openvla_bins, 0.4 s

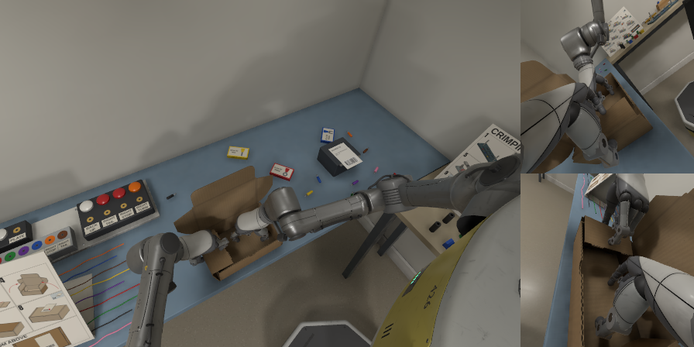R -33 220 979, 5 61 79, -100 1 5, 44, tips 12 10 131, 16 93 132, 7 47 80, -11 44 71. L -144 246 899, 15 45 88, -84 53 -13, 33, tips 14 -15 125, 16 -82 123, 7 -47 80, -11 -43 71. Base. Camera 927, 2 -61 -79

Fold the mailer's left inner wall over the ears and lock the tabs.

128 128 128 128 128 128 100 128 128 128 128 127 128 128 128 128 128 128 128 128 135 136 100 89 153 38 128 124 129 128 130 127 128 128 127 128 128 127 128 128 128
